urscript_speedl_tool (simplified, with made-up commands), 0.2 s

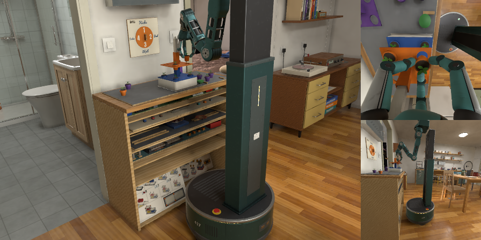R 23 284 1803, 0 100 0, 19 0 -98, 33, tips 0 -22 152, 24 14 152, -21 12 152. Base. Camera 1307, -2 37 93, 100 4 0

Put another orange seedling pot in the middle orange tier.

speedl(in_tool([0.000, 0.000, 0.019, 0.00, 0.00, 0.00]), a=5)
rq_move(224)
set_thumb([0.000, 0.000, 0.000])
set_index([0.000, 0.000, 0.000])
set_middle([0.000, 0.000, 0.000])
set_base([0.000, 0.000, 0.00])
